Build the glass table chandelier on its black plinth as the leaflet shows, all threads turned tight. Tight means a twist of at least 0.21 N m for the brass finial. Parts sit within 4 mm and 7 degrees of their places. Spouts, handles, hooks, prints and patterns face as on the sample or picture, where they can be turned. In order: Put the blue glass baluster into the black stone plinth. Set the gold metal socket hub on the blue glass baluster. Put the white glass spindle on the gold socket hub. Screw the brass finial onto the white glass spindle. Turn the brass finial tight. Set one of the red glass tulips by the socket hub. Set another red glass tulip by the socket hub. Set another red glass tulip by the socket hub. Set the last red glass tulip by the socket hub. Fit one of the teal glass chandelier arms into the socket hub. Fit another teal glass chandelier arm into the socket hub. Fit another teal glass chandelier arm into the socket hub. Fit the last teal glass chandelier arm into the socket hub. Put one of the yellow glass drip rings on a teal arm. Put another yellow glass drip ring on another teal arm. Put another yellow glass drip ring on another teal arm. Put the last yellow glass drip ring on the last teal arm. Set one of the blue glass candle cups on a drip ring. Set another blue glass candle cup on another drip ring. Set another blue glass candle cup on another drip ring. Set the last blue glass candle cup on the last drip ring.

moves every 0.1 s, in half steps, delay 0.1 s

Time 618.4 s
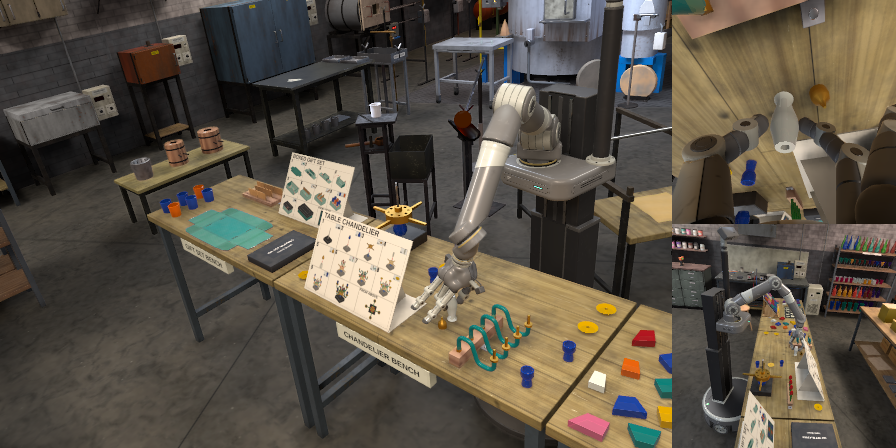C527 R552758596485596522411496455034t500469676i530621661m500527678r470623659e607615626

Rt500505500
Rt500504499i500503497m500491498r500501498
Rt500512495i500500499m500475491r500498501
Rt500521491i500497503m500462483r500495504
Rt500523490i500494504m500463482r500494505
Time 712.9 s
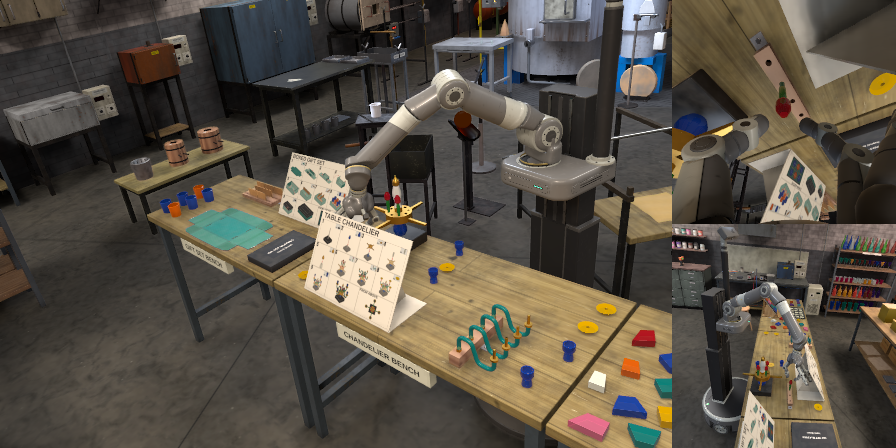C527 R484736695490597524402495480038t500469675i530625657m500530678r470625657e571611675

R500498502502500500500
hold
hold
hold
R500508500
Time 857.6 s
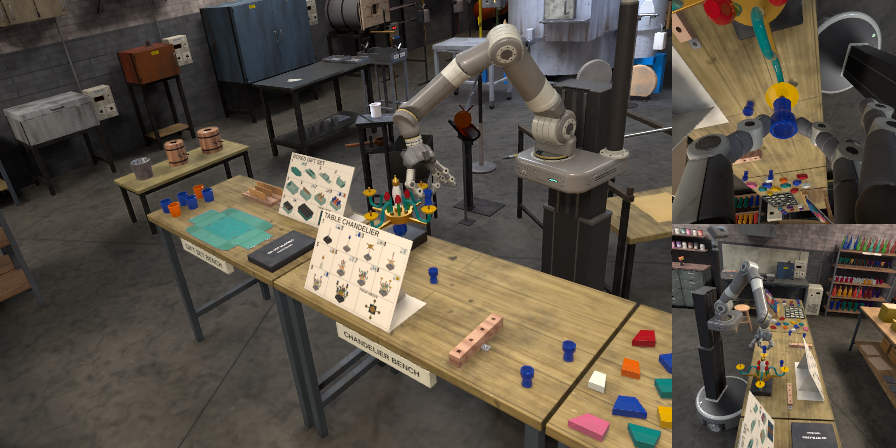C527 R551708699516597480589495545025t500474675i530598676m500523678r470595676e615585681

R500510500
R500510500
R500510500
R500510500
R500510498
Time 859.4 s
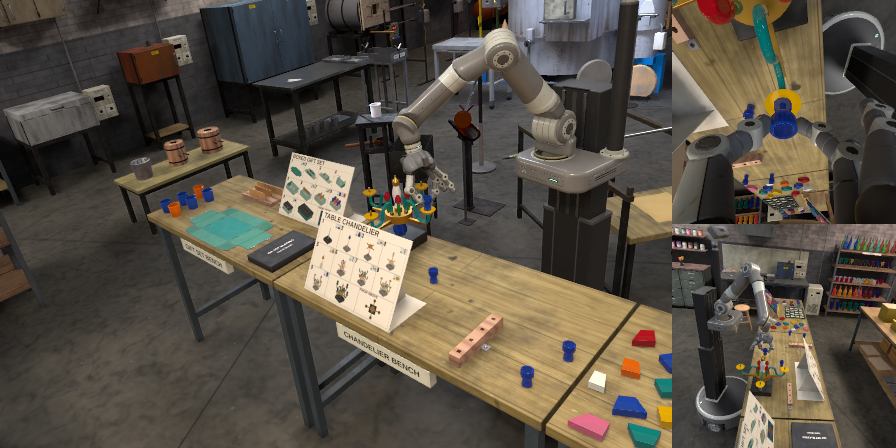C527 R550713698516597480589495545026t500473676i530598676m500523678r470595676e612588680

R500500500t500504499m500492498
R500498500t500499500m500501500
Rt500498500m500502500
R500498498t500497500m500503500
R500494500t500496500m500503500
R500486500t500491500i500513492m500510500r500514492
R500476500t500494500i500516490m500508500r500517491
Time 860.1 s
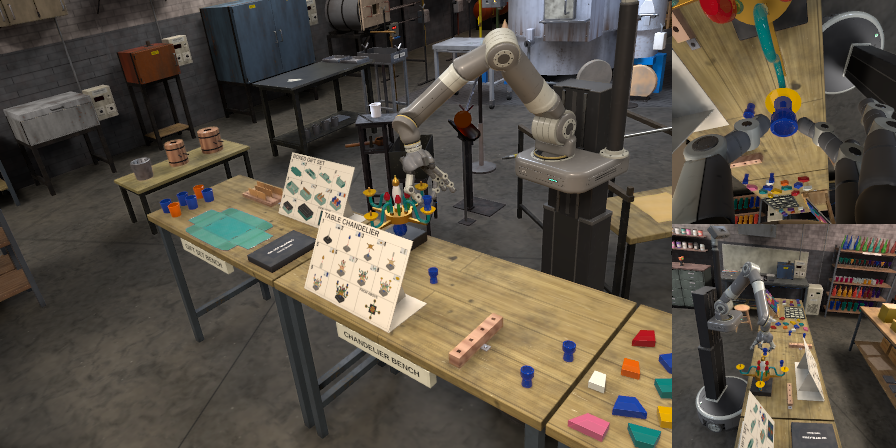C527 R550711698516597480589495545034t500470676i530598675m500527678r470595676e612587680

R500462500i500516490r500519489
R498450494500496500500t500498500i500515489r500515489
R495442472500488500500i500512491r500512490
R491440448500478500500i500509493r500509492
R490454422502466502500
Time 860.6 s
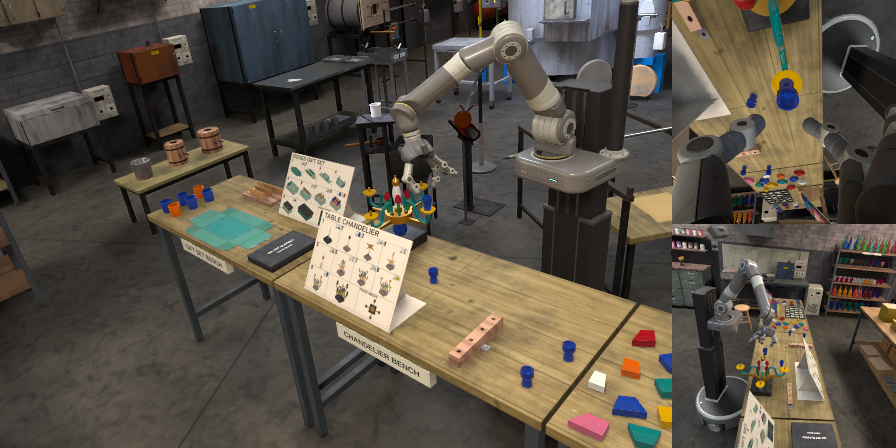C527 R549697692517597481585495553047t500464676i530623658m500534678r470619662e620582681

R487472403502458502500r500503497
R485488395500456500500r500503497
R485500395498456498500
R487520403498456498500i500501499r500503497
R490540414498460500500r500506494
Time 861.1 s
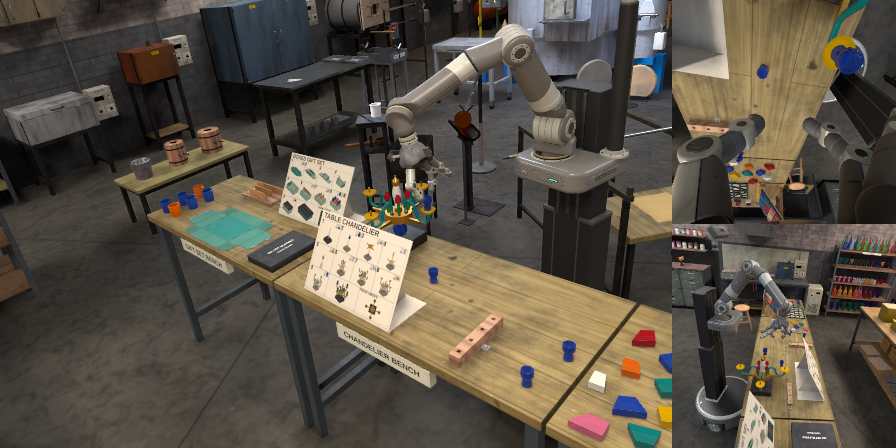C527 R545694667522597489559495581047t500464676i530624658m500534678r470619662e620585674

R493560432498470500500
R498574452498478500500r500507494
R501580470498484500500
R501582480498488500500r500503497
R501582488498492500500r500503497
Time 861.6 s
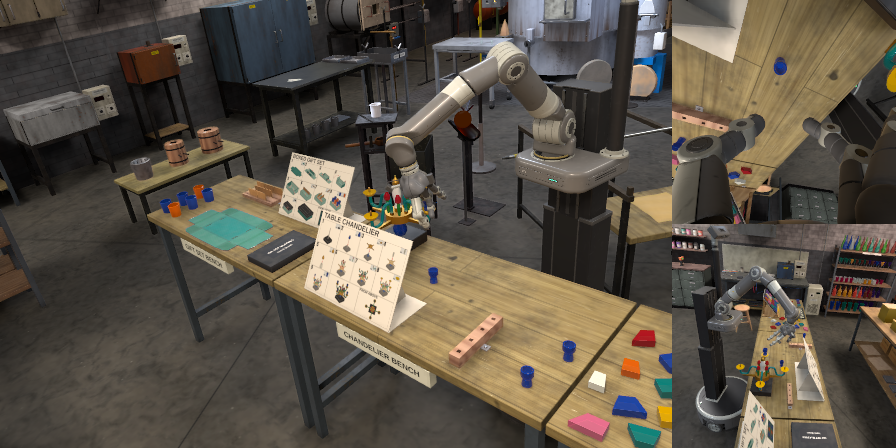C527 R544715651526596495536495593047t500464676i530623658m500534678r470623659e611597663

R504582494498494500500
R504580498498496502500r500505496
R504578500498496502500
R504574502
R504574504r500501499
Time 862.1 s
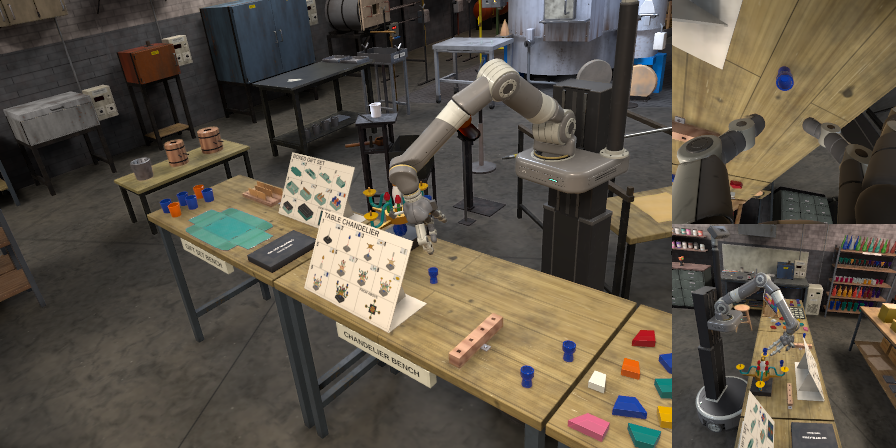C527 R545735650526596495532496595047t500464676i530623658m500534678r470624657e604605659

R506570504500500500500
R506560504
R502544504
R500530502
R500514500
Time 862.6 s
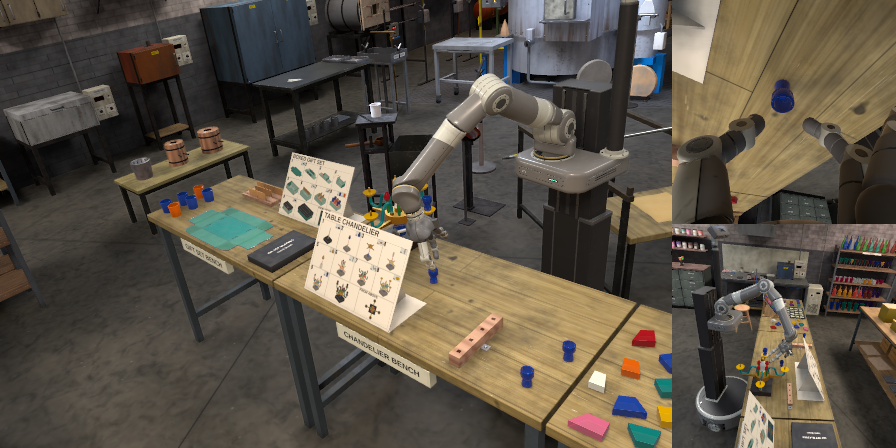C527 R546752651527596495531496595047t500464676i530623658m500534678r470625657e598616656

hold
hold
hold
hold
R496510500
R492522502m500499500
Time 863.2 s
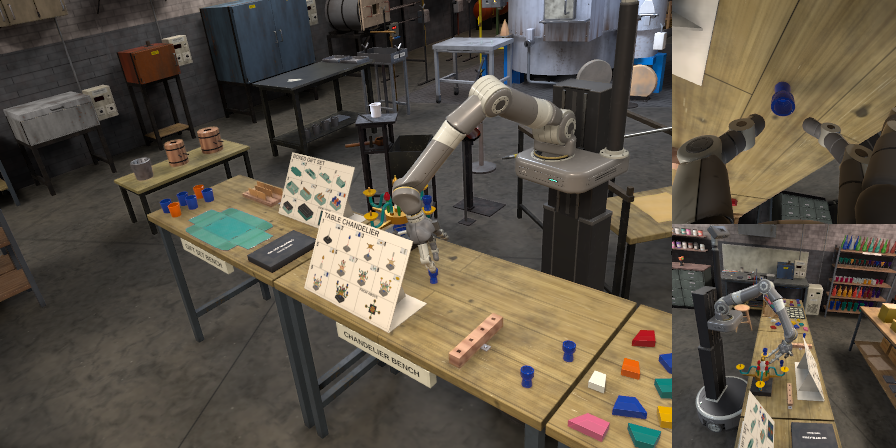C527 R546754651526596495532496595047t500464676i530623658m500534678r470625657e597617656

R492532502t500504499i500501499m500494498r500498501
R496534502t500502500m500498500r500499500
R500528500t500505499i500500499m500493498r500499501
R500518498t500500501i500503498m500501501r500502499
Ri500504496
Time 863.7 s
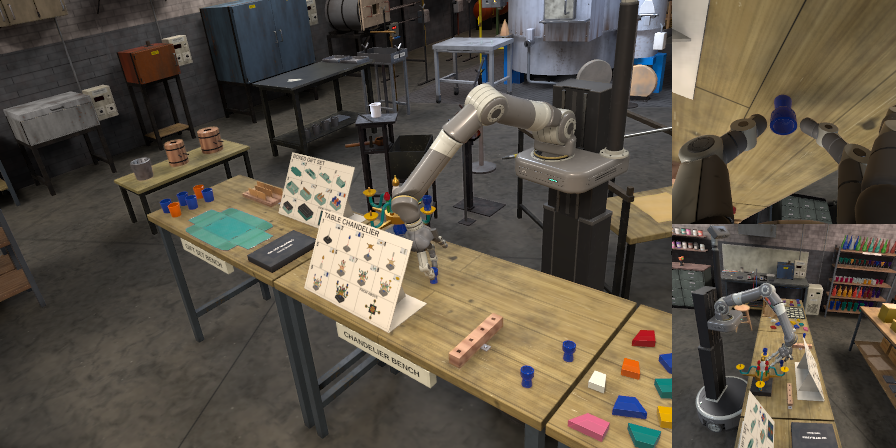C527 R545761652527596495532496595039t500467675i530621660m500529677r470624657e594622656

Rt500499500i500504496
hold
R500500500t500505500m500496500
Rt500510500m500495500
Rt500510500m500495500
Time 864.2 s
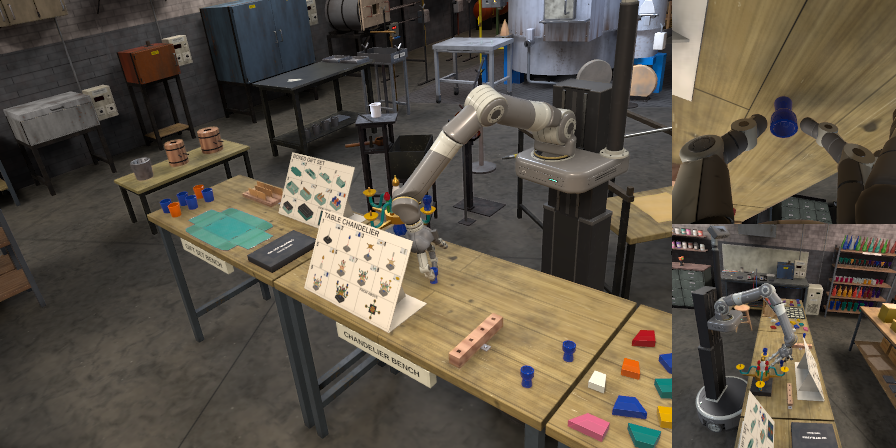C527 R545762652526596495532496595036t500469676i530625656m500529678r470625657e594623656

Rt500505500m500495500
Rt500501500i500500501m500498500
Rt500508497i500496504m500483495r500498502
Rt500518493i500493506m500470488r500494505
Rt500525489i500491508m500462481r500491508
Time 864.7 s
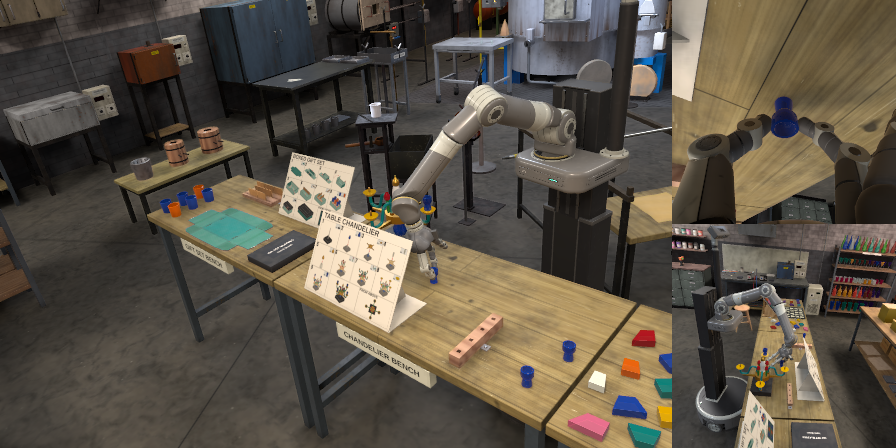C527 R545762652526596495532496595028t500474676i530622660m500525678r470623659e594623656

Rt500524490i500490508m500464483r500492507
Rt500525490i500493505m500464483r500492506
Ri500494504m500463482r500492506
R500500500i500496503m500462482r500494504
Ri500494504r500498501
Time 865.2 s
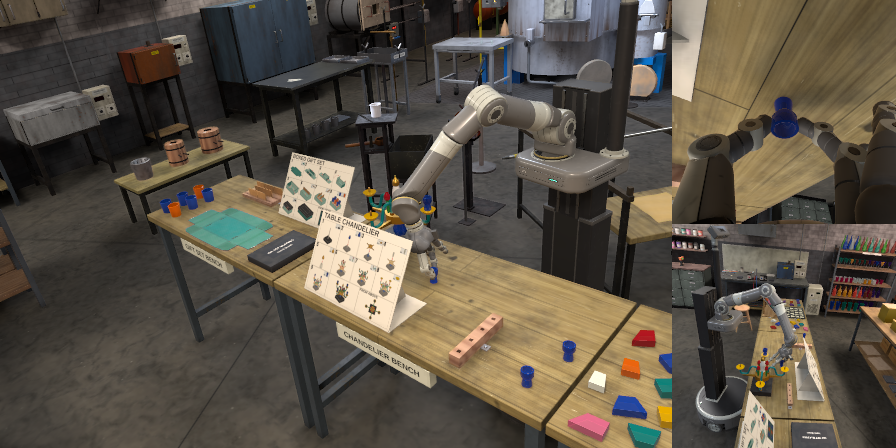C527 R545762652526596495532496595026t500475675i530610669m500525678r470609669e594623656

R500498500
R500488500i500498501
R500476500i500499500
R498458498i500499500r500504497
R496440496i500497502
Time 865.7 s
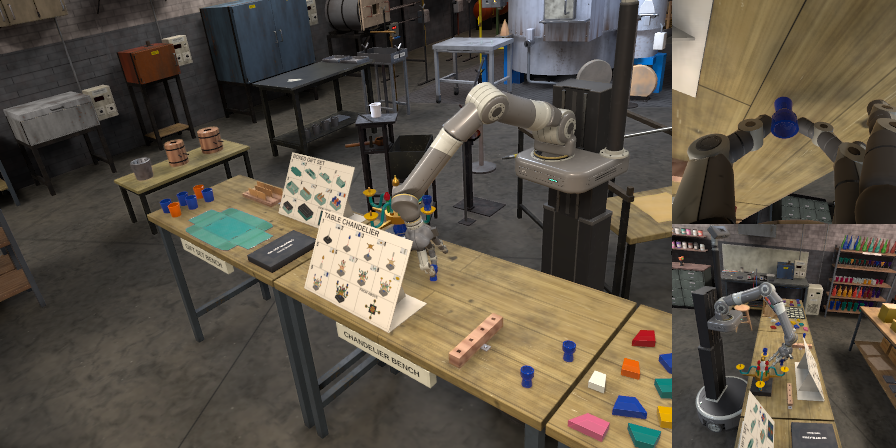C527 R545756651526596495532496595026t500475675i530605672m500525678r470603673e596619656

R492418496i500495503
R488402499
R484394501i500498501m500463482
R482394505
R476396509
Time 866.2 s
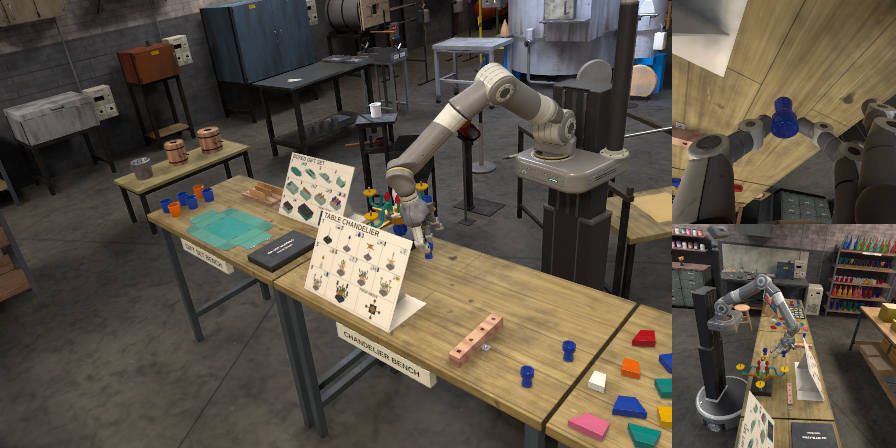C527 R542732651526597495532497595026t500475675i530601674m500525678r470601674e602608659

R469398518i500499500
R461404528
R454412540
R443430555i500497501m500462482
R435448567
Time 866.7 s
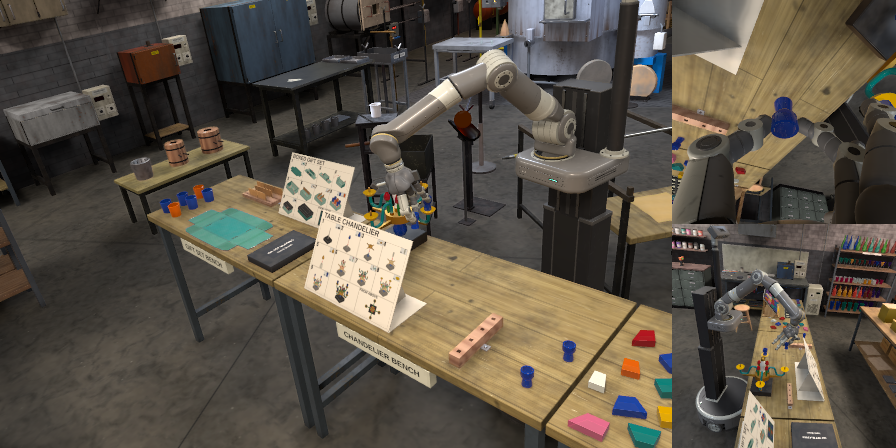C527 R530704660526597495532496595026t500475675i530599675m500525678r470601674e603600668

R432470577i500496501
R430486582
R430494582
R432498581
R436502579
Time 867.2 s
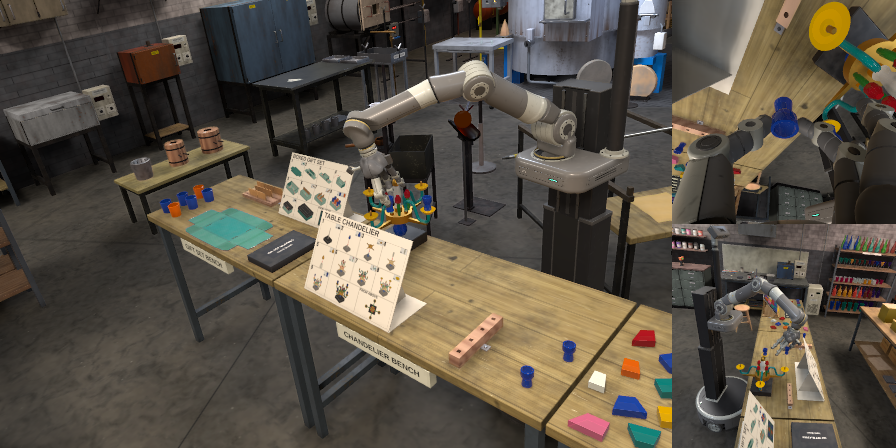C527 R510699682527596495531496595026t500475675i530595676m500525678r470601674e588611680

R440504575
R445508567
R453514556
R472520533
R491522512
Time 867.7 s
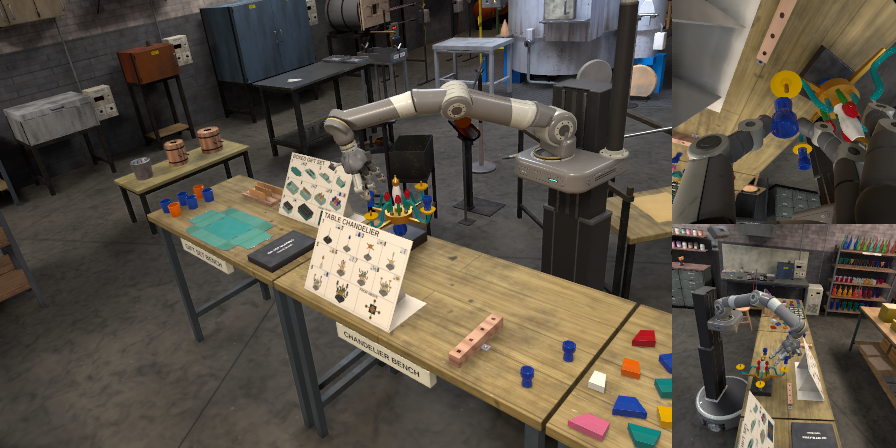C527 R497702699527596495532496595026t500475675i530595676m500525678r470601674e578625692

R500512500
R500502498
hold
R500500500
hold
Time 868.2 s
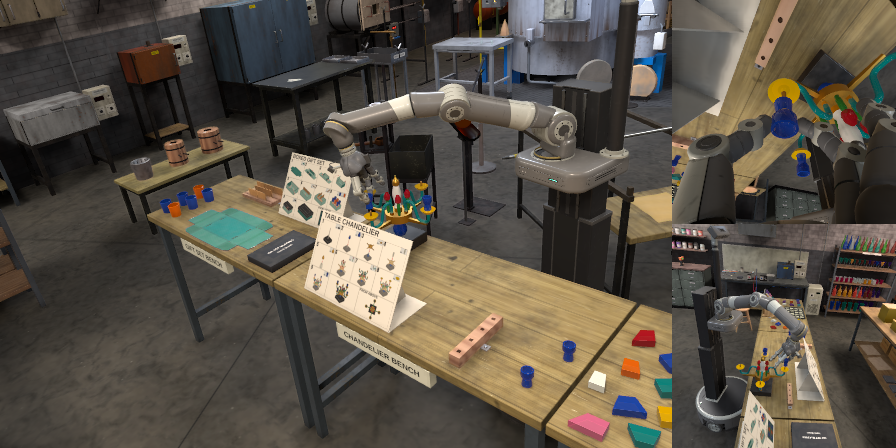C527 R497704699526596495532496595026t500475675i530595676m500525678r470601674e576628693

R502502500
R500504502502500502500
R500506502
R502508500502500500500
R500510500
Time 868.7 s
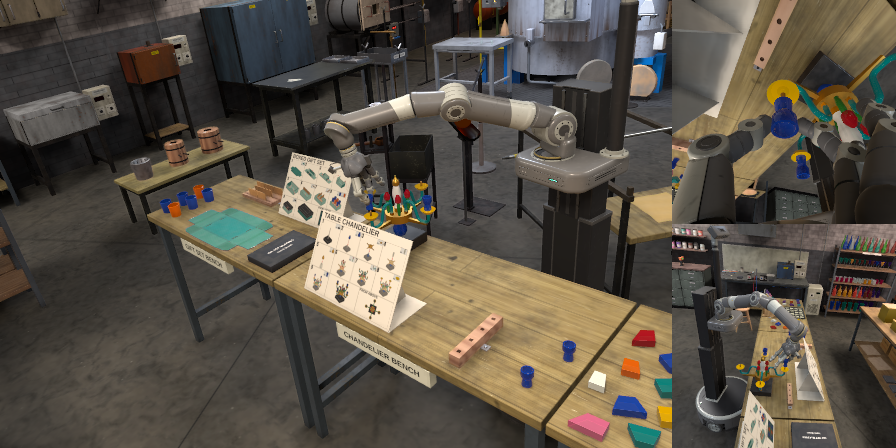C527 R497705699526597496532496595026t500475675i530595676m500525678r470601674e577627692

R500512500
R500510500
R500508500
R500508500
R500510500
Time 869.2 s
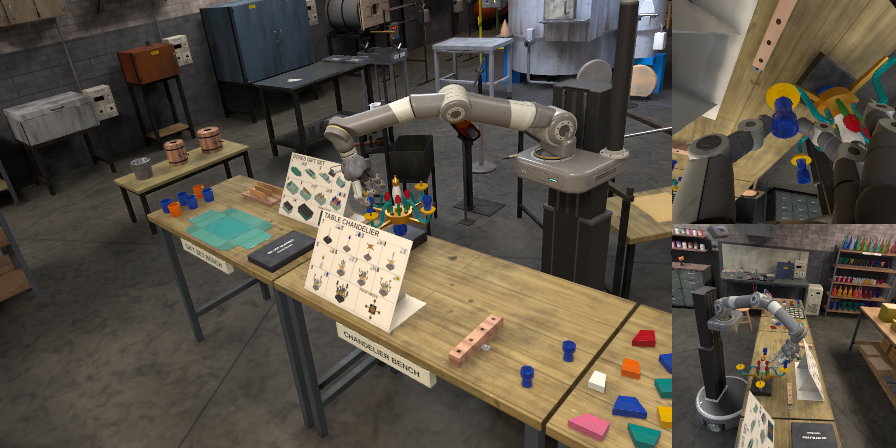C527 R497709699526597496532495595026t500475675i530595676m500525678r470601674e576628692

R500510500
R500510500
R500510500
R500510500
R498508502
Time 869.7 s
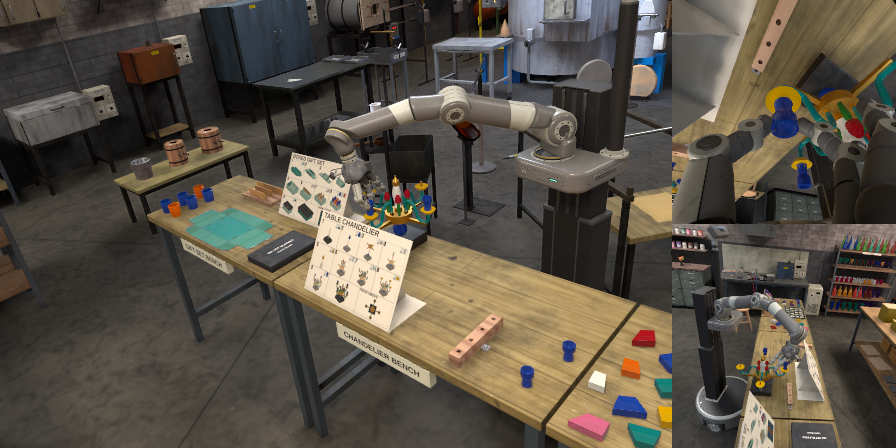C527 R497712699526597497531495595026t500475675i530595676m500525678r470601674e576629692

R496506504
R496504506
hold
R498500502
hold
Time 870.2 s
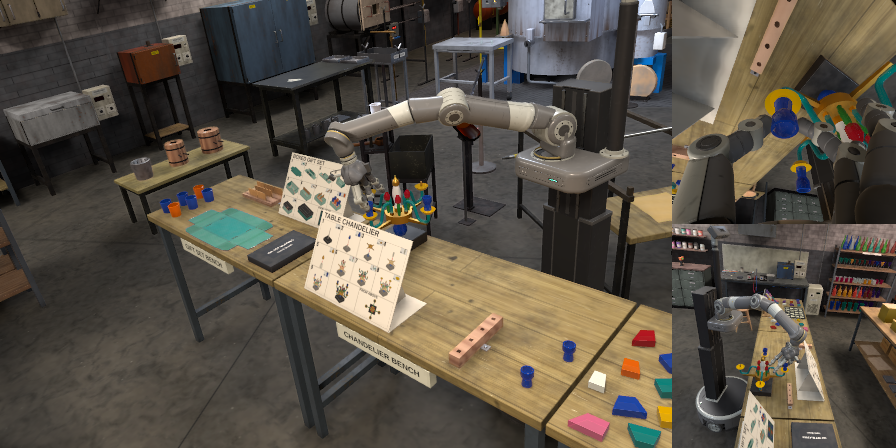C527 R496713700526597496531495595026t500475675i530595676m500525678r470601674e575631693

R500500500
hold
Rt500519493i500500501m500471488r500505497
R500498500t500506498i500500501m500490497r500502499
Rt500499500i500499500m500501500r500501500
R500496500t500498500i500499500m500502500r500499500
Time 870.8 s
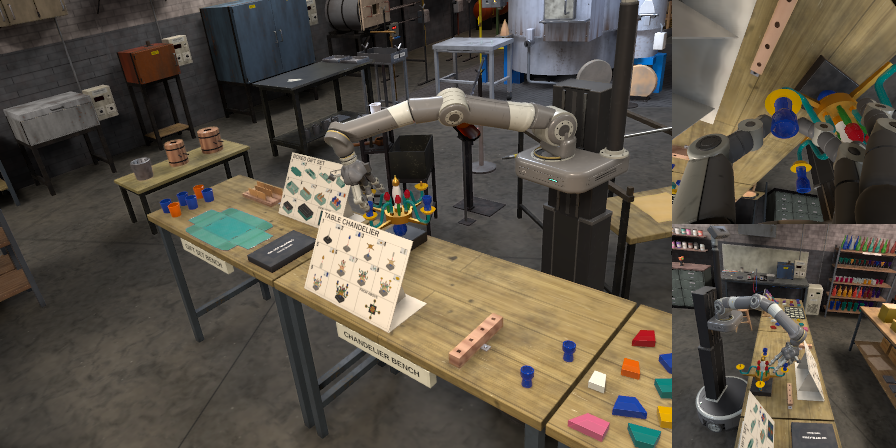C527 R496713700526597496531495595027t500475675i530596676m500525678r470602674e575631693

Rt500497500m500502500
R500496500t500496500m500503500
R500496500t500491500i500515492m500507500r500510494
R500488500i500520489m500506500r500516489
R502478498i500520488r500515490
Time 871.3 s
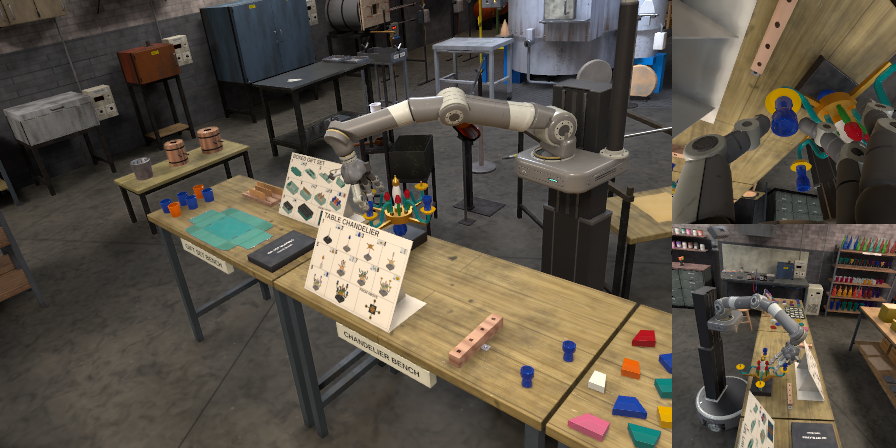C527 R496712700526597496531495595037t500470675i530597675m500530678r470603673e575631693

R509470490i500517488r500511492
R519472477500498500500i500511491r500510492
R538486452i500508494
R555502429500496500500
R564510419r500502498
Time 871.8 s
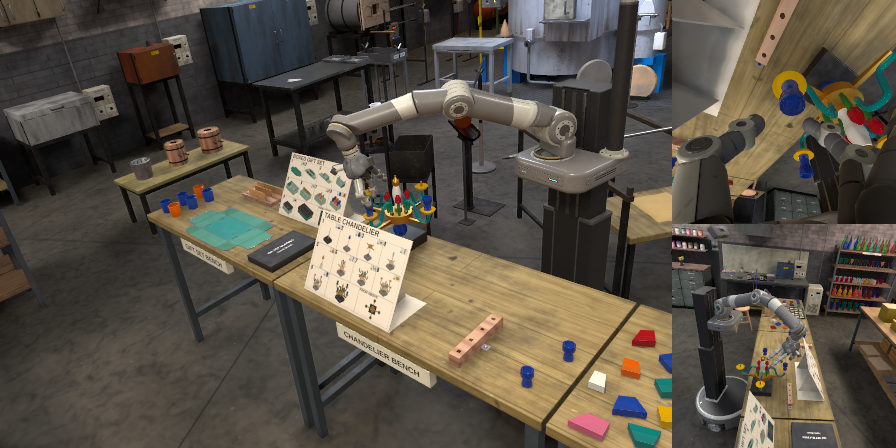C527 R500706695526597496531495595047t500464675i530623658m500534678r470622659e580622688

R566514417502496498500
R566518417502494498500r500501499
R566518415r500503497
R566518415500496500500i500501499
R566520417
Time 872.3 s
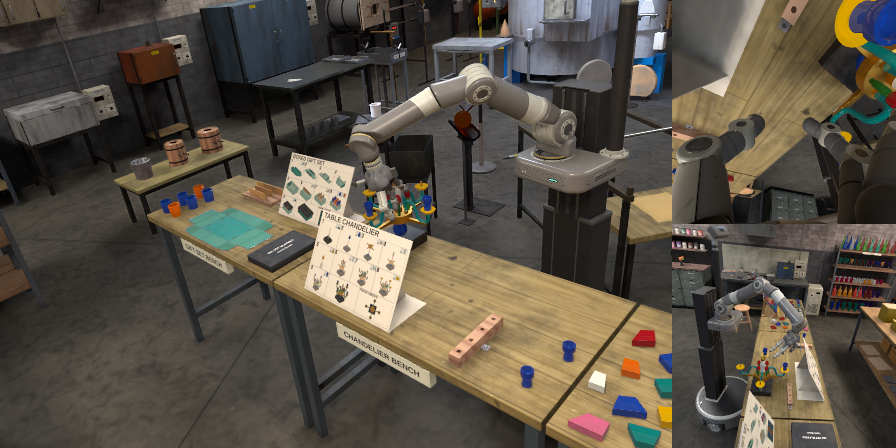C527 R520711669526597498527495596047t500464675i530624658m500534678r470622659e596607670

R566522417500496500500
R564520417500494500500
R566520417
R566522417498496498500
R566524417498496498500
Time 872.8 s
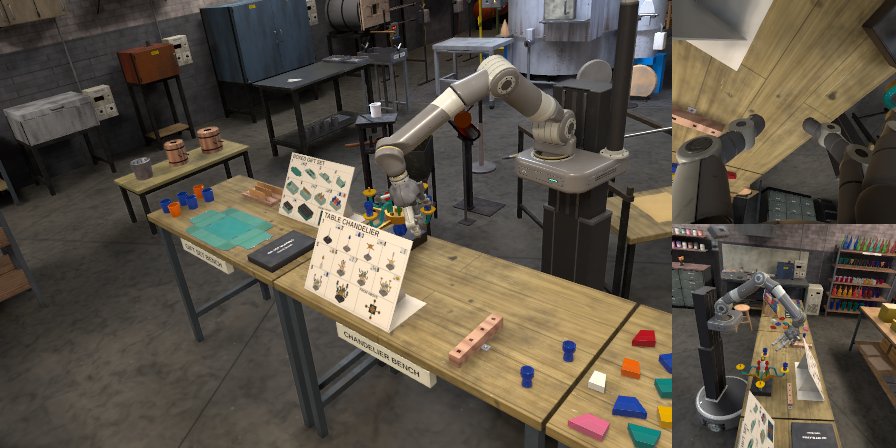C527 R537716648526597499523495597047t500464675i530623658m500534678r470622659e606603661

R564522417500496500500
R564522417500496500500
R566522415500496500500
R566522417500496500500
R566522417498496500500
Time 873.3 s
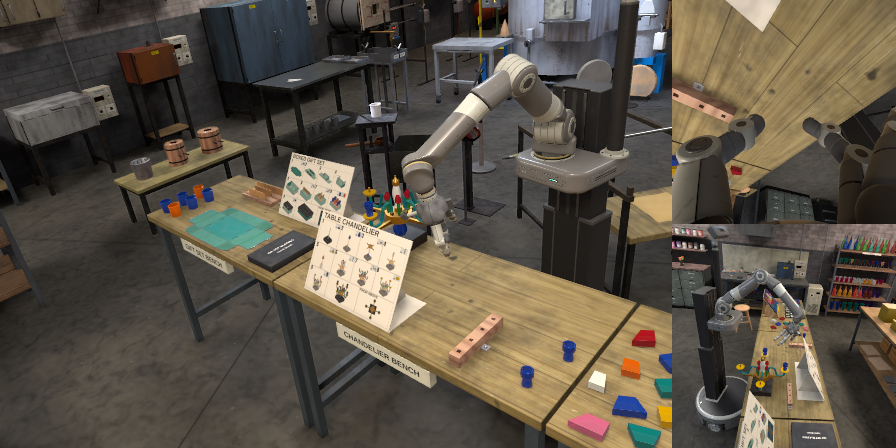C527 R558723622526597500519495598047t500464675i530623658m500534678r470622659e618602649

R564522419498496500500
R564524419500496500500e525510473
R564524419500496500500e525512471
R560522421498496500500e528516467
R560520423498496500500e528520467
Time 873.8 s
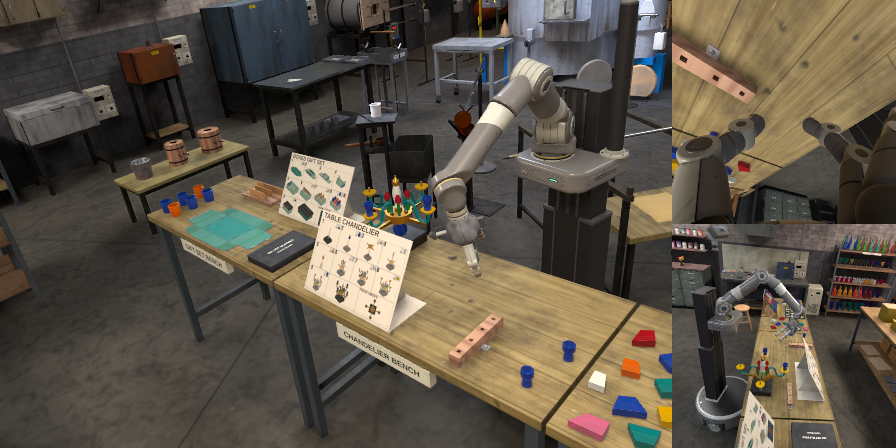C527 R576730599526597501515495599047t500464675i530623658m500534678r470622659e626605640

R562522423e527522469
R560522423500496500500e526524467
R558522423
R558524425498496500500
R559522427
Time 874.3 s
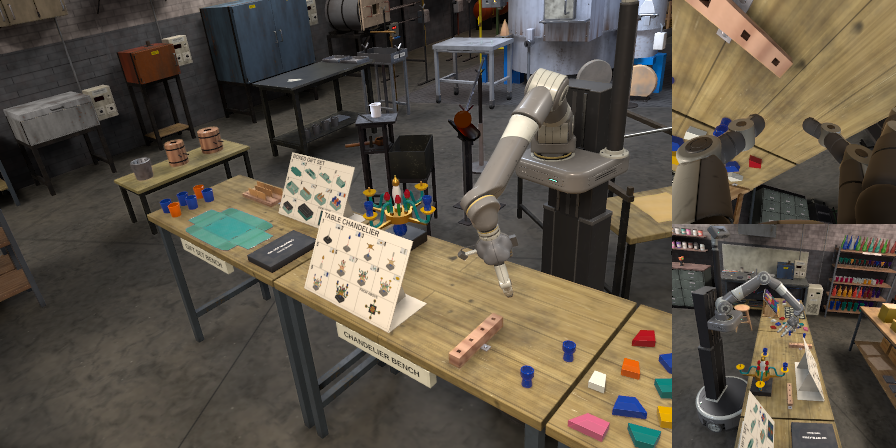C527 R592736577526597502512495599047t500464675i530623658m500534678r470622659e634613630

R557520429498496500500
R557522429
R555524429498498500500
R555522431498496500500
R553522433
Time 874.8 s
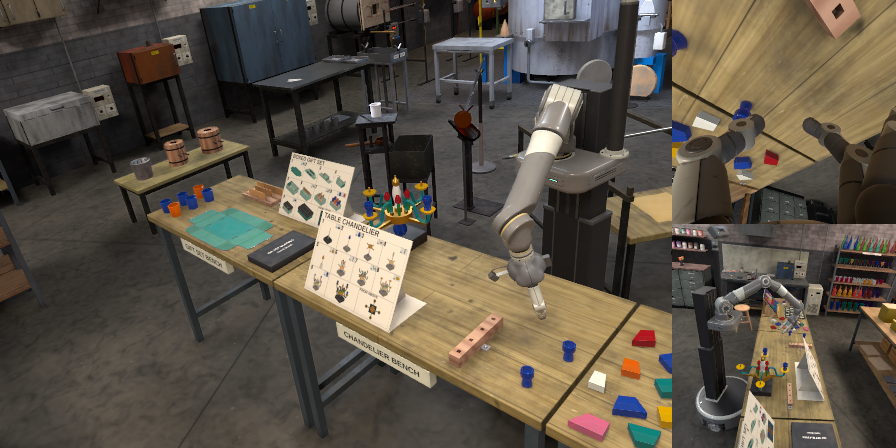C527 R608743557526597502508496600047t500464675i530623658m500534678r470622659e641624622

R549524438498498500500
R547526442498498500500
R540526448498498500500
R526524467
R509522488
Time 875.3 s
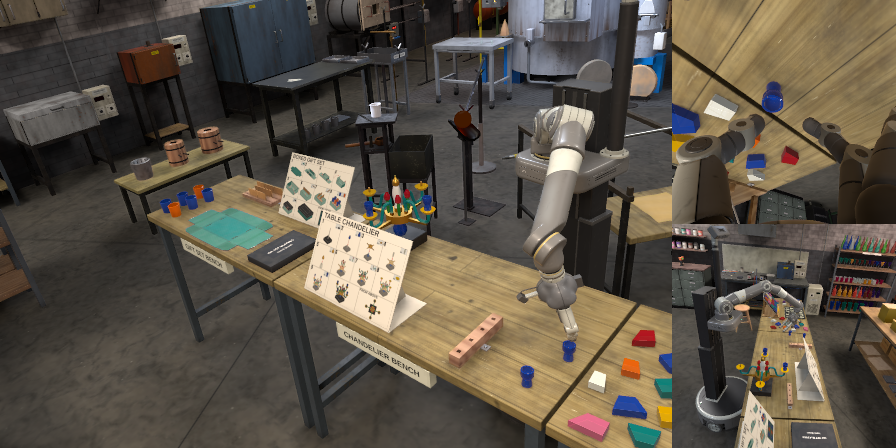C527 R621749542526597503506496600047t500464675i530623658m500534678r470622659e644635616

R500512498
hold
hold
R500500502
hold
R496506498
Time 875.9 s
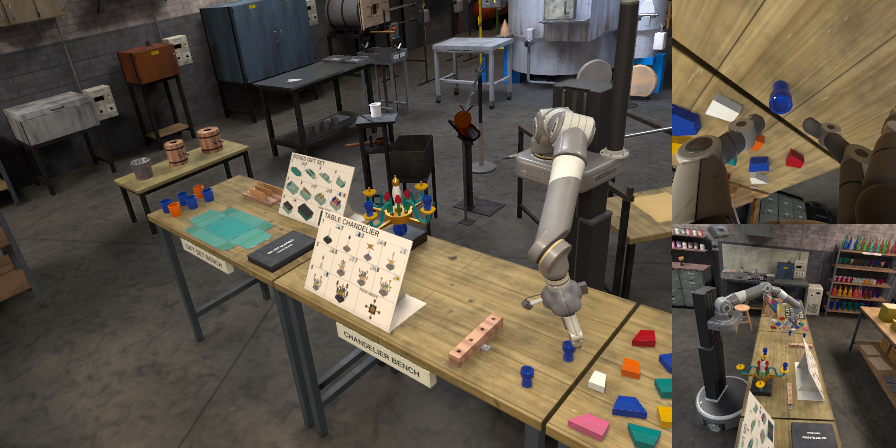C527 R622752540526597502506496600047t500464675i530623658m500534678r470622659e645638616

R492514496
R492524496
R492530496t500502500m500498500r500502498
R496530498t500504500i500500499m500493499r500501499
R498526500t500502500i500501499m500498500r500502498
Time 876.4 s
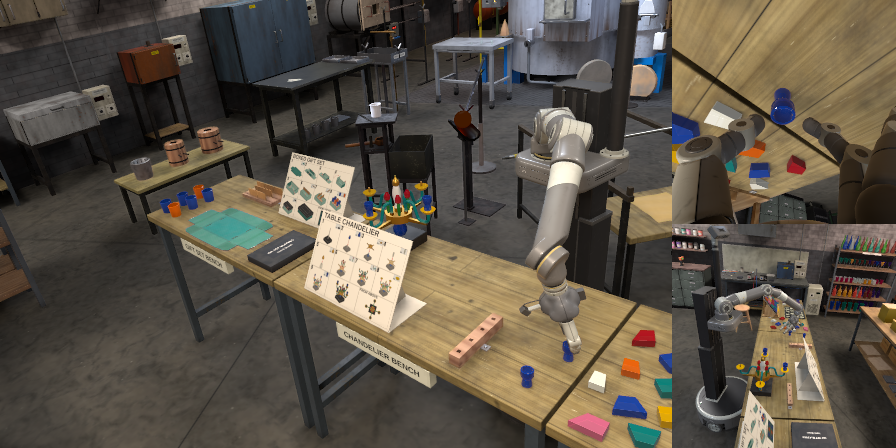C527 R620757539526597502506496600047t500464675i530623658m500534678r470622659e643643615

R500518500t500505499i500501499m500492498r500502498
R500512500t500500501i500505496m500502500r500504496
R500506500
Rt500498501i500503497
Rt500499500r500503497
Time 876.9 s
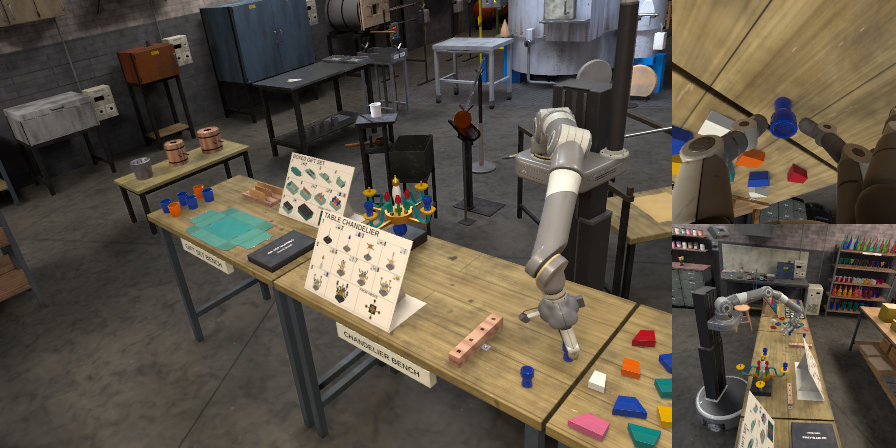C527 R620762539526597502506496600040t500467676i530624658m500530677r470621660e642646614

Rt500505500m500496501r500504497
Rt500506500m500490501
Rm500490500
Rt500506500m500494500
R500500500t500502500
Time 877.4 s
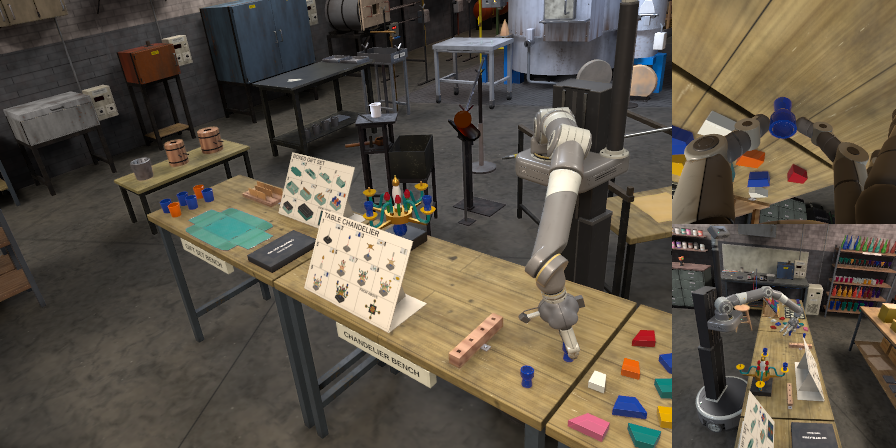C527 R620762539526597502506496600030t500471676i530625657m500524679r470624657e642646614

Rt500509497i500497503m500486495r500497502
Rt500517493i500493506m500472488r500493506
Rt500521492m500468485r500493506
Rt500519493i500492506m500470487r500492506
Ri500492506r500492506
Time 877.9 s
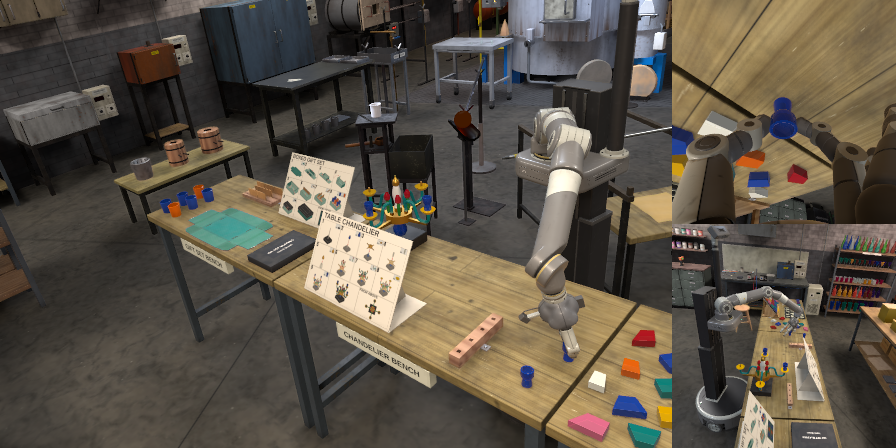C527 R620762539526597502506496600025t500474675i530618663m500522678r470617663e642646614

Ri500492506m500469486r500492506
Ri500492505r500492505
Ri500492505r500492505
Ri500492505r500492505
Ri500492505r500492505
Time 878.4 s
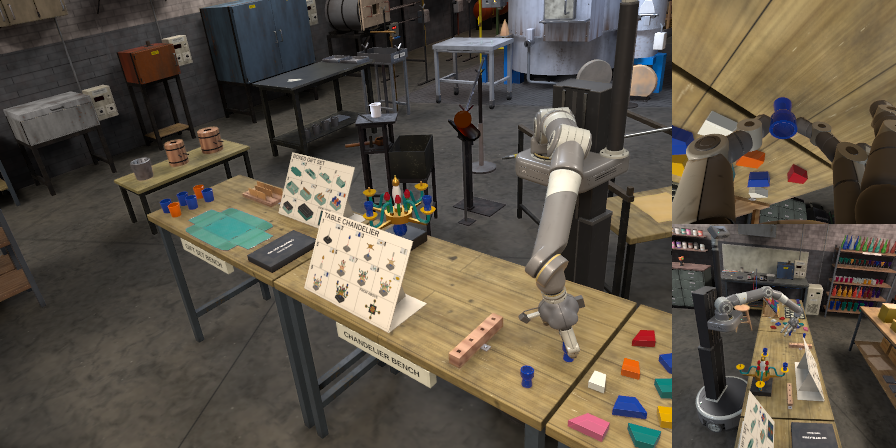C527 R620762539526597502506496600025t500474675i530607670m500522678r470606671e642646614

Ri500492504m500470487r500493504
R500498502
hold
R500498500i500496502r500498500
hold
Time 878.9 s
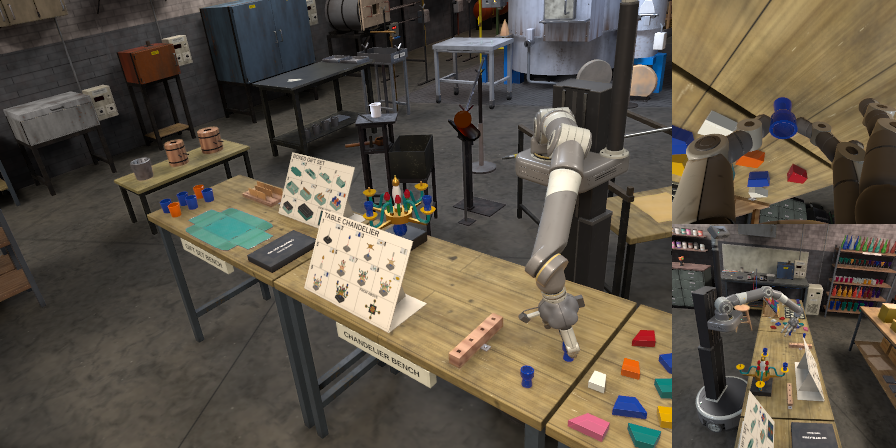C527 R620762539526597502506497600025t500474675i530597675m500522678r470598675e642646614

Ri500497501r500498501
R500494500r500498501
R500484500
R497474512
R490468533
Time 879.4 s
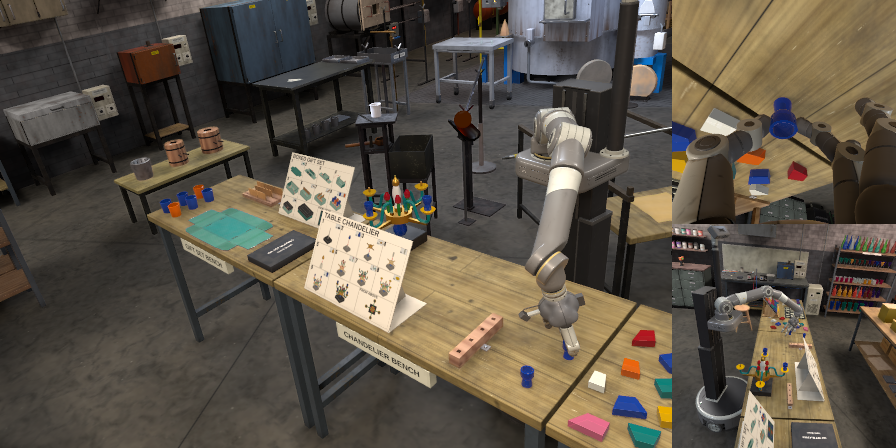C527 R620759540526597502506497600025t500474675i530594676m500522678r470595676e643643615

R481466555
R474466577
R470466592
R469466596
R467468598
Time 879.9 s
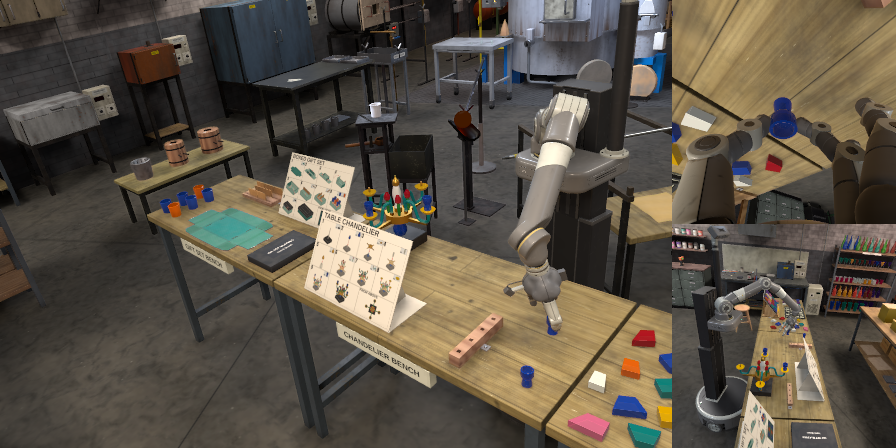C527 R613749561526597501506497600025t500474675i530594676m500522678r470595676e641621623

R467470600
R467472600
R469472598
R467472598
R467472598
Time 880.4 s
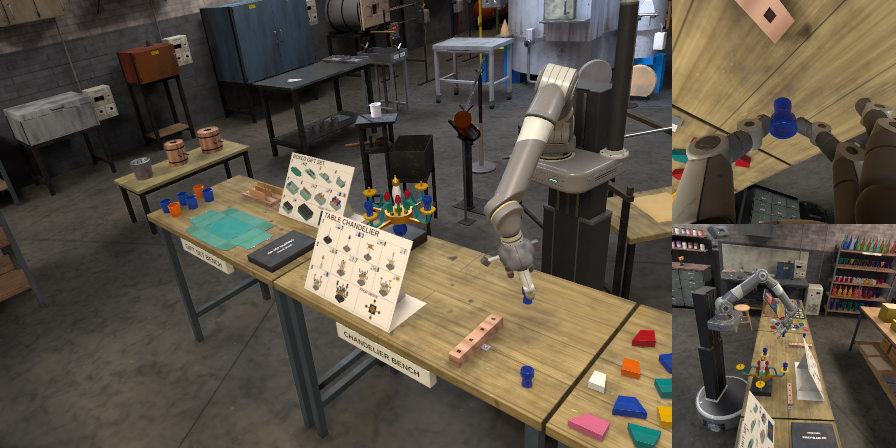C527 R604741589526597501506497600025t500474675i530594676m500522678r470595676e638605635

R465472600
R467474598
R467474598
R467474600
R467474600
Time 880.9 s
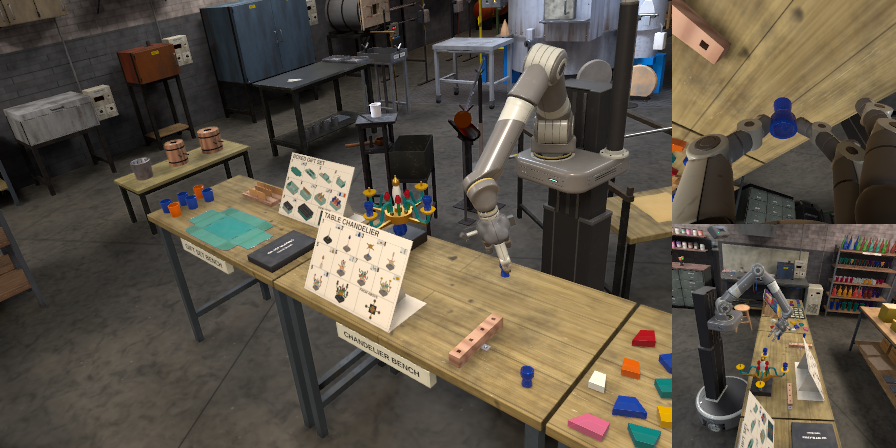C527 R594734616526597501506497600025t500474675i530594676m500522678r470595676e633593649

R467474598
R467474598
R467474598
R467474598
R467474598
